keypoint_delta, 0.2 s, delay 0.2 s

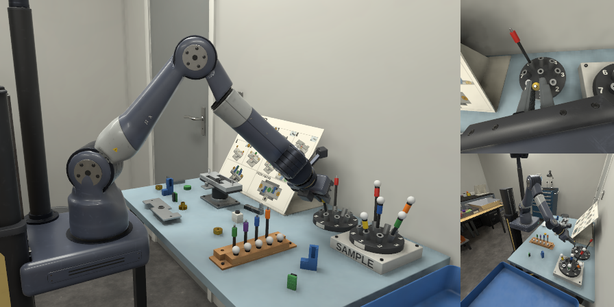R 277 388 1053, 56 63 54, 73 -7 -68, 11. Base. Camera 480, 0 24 97, 100 -2 0

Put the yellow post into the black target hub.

R501508502509497494492498509 B500500500
